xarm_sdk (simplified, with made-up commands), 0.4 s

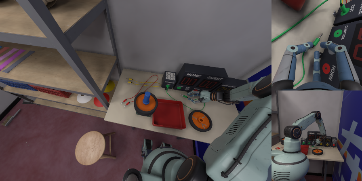R 485 -162 813, 29 60 -75, 94 -6 33, 24, tips 0 -20 147, 17 10 146, -17 10 146. Base. Camera 39 224 1506, 51 10 -86, 20 -98 0
arm.set_servo_cartesian([484.6, -162.4, 812.5, 156.5, -35.4, 100.7])
arm.set_gripper_position(146)
arm.move_thumb(0.0, -20.4, 146.7)
arm.move_index(17.5, 10.0, 146.0)
arm.move_middle(-17.3, 9.8, 146.0)
base.move(0.0, 0.0, 0.0)

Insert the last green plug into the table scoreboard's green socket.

arm.set_servo_cartesian([496.7, -146.2, 794.3, 156.5, -35.4, 106.8])
arm.set_gripper_position(151)
arm.move_thumb(0.0, -20.4, 147.1)
arm.move_index(18.1, 10.3, 146.1)
arm.move_middle(-18.0, 10.0, 146.2)
base.move(-0.1, 0.0, 0.0)
